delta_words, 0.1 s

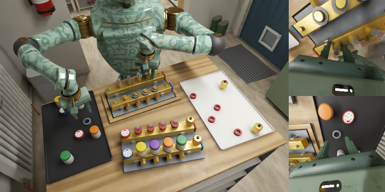R -297 684 471, 0 100 1, -86 0 -51, 52. L -10 691 694, 0 100 0, -95 0 31, 38. Base. Camera 767, -3 78 63, 100 4 0

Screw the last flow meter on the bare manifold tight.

R up 1 L up 1 ccw 31 B500500500
